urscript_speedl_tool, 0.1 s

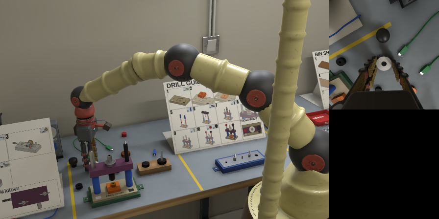R -302 742 1052, 1 100 0, 11 0 99, 43. Base. Camera 765, -1 44 90, 100 3 0

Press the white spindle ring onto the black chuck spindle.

speedl(in_tool([0.000, 0.001, -0.050, 0.00, -0.02, 0.00]), a=5)
rq_move(188)
set_base([0.000, 0.000, 0.00])
